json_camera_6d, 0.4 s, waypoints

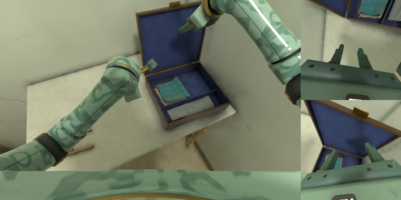R 148 -295 545, -26 -16 95, 65 -76 5, 78. L -71 -54 536, -3 -2 100, 35 94 3, 40. Base. Head 0 58. Camera 669, 0 -53 -85
{"right": {"position": [0.148, -0.295, 0.545], "rotation": [-0.711, -0.635, -0.303, 0.654, -0.755, 0.050], "gripper": 0.078}, "left": {"position": [-0.071, -0.054, 0.536], "rotation": [0.937, -0.348, 0.018, 0.348, 0.937, 0.027], "gripper": 0.040}, "base": [0.000, 0.000, 0.000], "head": [0.001, 1.012]}

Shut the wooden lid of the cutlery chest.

{"right": {"position": [0.130, -0.355, 0.549], "rotation": [-0.420, -0.847, -0.325, 0.866, -0.481, 0.136], "gripper": 0.078}, "left": {"position": [-0.151, -0.040, 0.537], "rotation": [0.891, -0.432, 0.136, 0.438, 0.899, -0.017], "gripper": 0.040}, "base": [0.000, 0.000, 0.000], "head": [0.001, 1.012]}
